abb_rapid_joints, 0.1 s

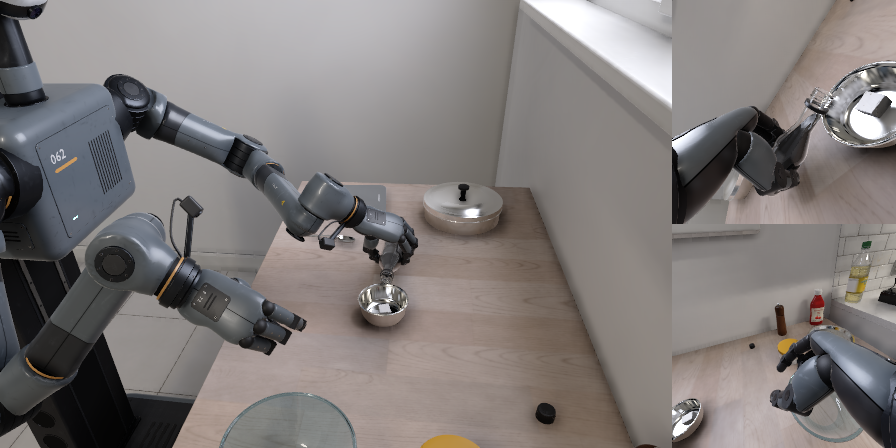R joints 6 25 2 136 20 -86 71, 548 -257 209, 40 53 -75, 80 -60 1, 15, tips 16 24 123, 25 69 125, 6 44 75, -13 40 67. L joints 47 32 -56 90 8 -82 56, 674 127 60, 12 34 -93, -99 -1 -14, 37, tips 16 -18 124, 26 -70 125, 6 -73 125, -15 -70 121. Torso joints 610. Camera 715 -751 660, -15 85 -51, 99 15 -4
T_ROB_R: MoveAbsJ [6.4,25.4,1.6,136.2,20.1,-85.8,70.9], vmax, fine, tool0;
T_ROB_R: g_MoveTo 15.1;
T_ROB_R: Set_thumb [16.4,24.5,123.4];
T_ROB_R: Set_index [25.5,68.5,124.6];
T_ROB_R: Set_middle [5.6,43.7,75.4];
T_ROB_R: Set_ring [-13.1,40.1,66.6];
T_ROB_L: MoveAbsJ [46.7,32.4,-55.9,89.8,8.2,-82.2,55.6], vmax, fine, tool0;
T_ROB_L: g_MoveTo 37.0;
T_ROB_L: Set_thumb [16.5,-18.3,123.7];
T_ROB_L: Set_index [25.7,-70.4,124.6];
T_ROB_L: Set_middle [5.6,-73.3,125.0];
T_ROB_L: Set_ring [-14.6,-70.0,120.6];
Set_torso [610.5];

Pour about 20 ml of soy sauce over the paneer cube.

T_ROB_R: MoveAbsJ [6.3,25.4,1.6,136.2,20.1,-85.8,70.9], vmax, fine, tool0;
T_ROB_R: g_MoveTo 15.5;
T_ROB_R: Set_thumb [16.4,23.7,123.5];
T_ROB_R: Set_index [25.0,68.5,124.8];
T_ROB_R: Set_middle [5.6,43.5,75.9];
T_ROB_R: Set_ring [-13.3,40.1,66.4];
T_ROB_L: MoveAbsJ [46.7,32.4,-55.8,89.9,8.2,-82.3,55.5], vmax, fine, tool0;
T_ROB_L: g_MoveTo 22.5;
T_ROB_L: Set_thumb [19.6,-51.8,114.3];
T_ROB_L: Set_index [23.7,-51.9,119.4];
T_ROB_L: Set_middle [5.6,-60.8,121.4];
T_ROB_L: Set_ring [-14.8,-66.6,119.9];
